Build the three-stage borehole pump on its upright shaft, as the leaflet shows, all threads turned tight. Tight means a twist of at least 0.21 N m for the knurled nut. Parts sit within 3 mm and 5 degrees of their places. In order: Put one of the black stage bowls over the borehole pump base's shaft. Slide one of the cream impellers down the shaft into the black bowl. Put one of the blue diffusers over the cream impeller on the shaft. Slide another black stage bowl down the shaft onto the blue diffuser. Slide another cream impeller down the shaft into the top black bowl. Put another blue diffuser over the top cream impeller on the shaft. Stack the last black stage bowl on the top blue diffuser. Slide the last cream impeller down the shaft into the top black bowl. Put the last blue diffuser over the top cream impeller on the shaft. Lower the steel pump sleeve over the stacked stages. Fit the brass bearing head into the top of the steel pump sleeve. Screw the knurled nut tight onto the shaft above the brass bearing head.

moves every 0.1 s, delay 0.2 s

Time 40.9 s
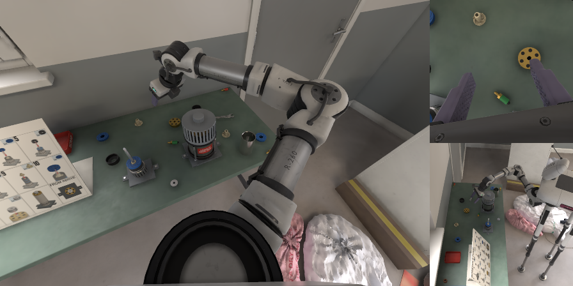C552 R450597386456582537565501576067e553555317

R522521544500506500500
R521527542500507500500
R519532539501507500500
R518536536501506500500
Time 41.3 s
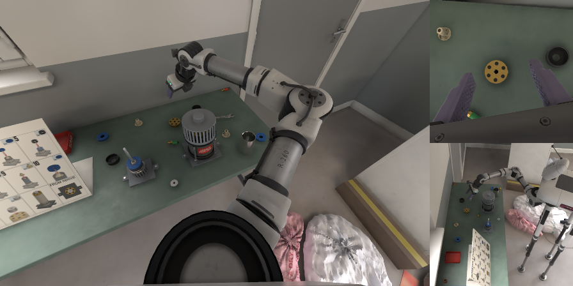C552 R460604406460582541571501570067e551560320

R517539533500506500500
R517540532500506499500
R515539531501506500500
R513533527501505500500
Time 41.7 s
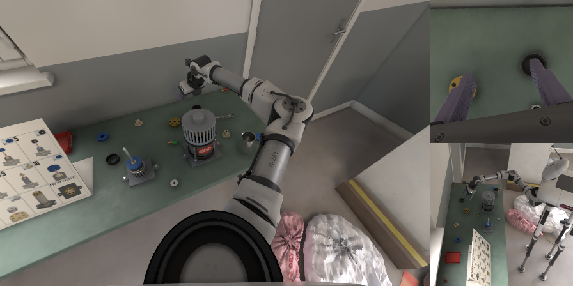C552 R468620421464582544578501563067e547569324

R510526521500504500500
R505515511
R502505504
R500500501501501500500
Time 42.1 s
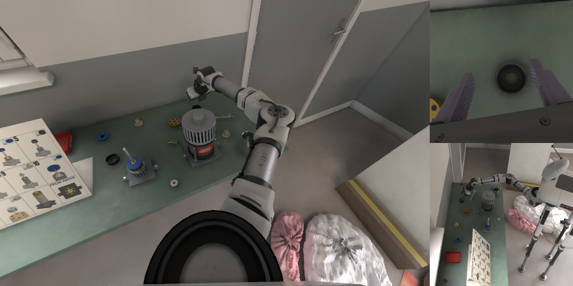C552 R473633432467582546582501558067e541578328

R500499500
hold
hold
hold
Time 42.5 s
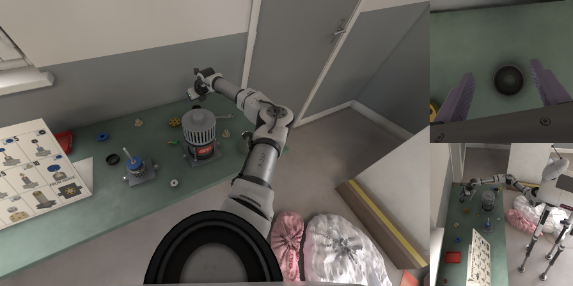C552 R473633432467582547582500557067e541578328

R501515501
R502529502
R501531501499500499500
R500523500
R500511500
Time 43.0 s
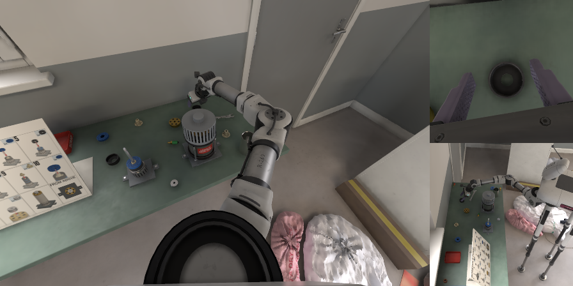C552 R474639433467582547582500557067e540581328

R501504500
hold
hold
R500500500500500500460
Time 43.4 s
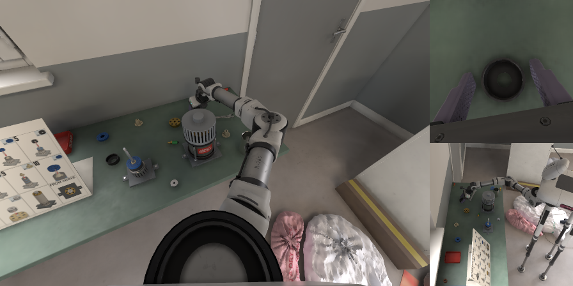C552 R474646433468582546582500557067e539584329

R500500500500500500460
R500500500500500500460
hold
R500500500500500500460
R500500500500500500490
R500497499500499500490
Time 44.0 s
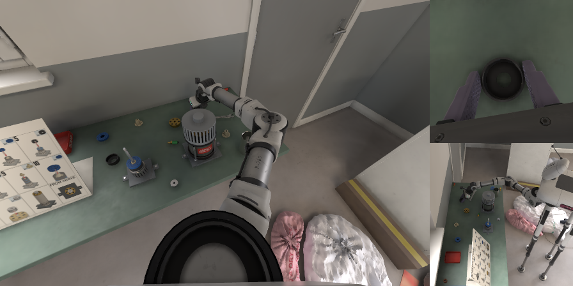C552 R474646433468582546582500557050e539584328

R502486495500499500490
R502472489500499500500
R497461480500497500500
R492456473500495500500
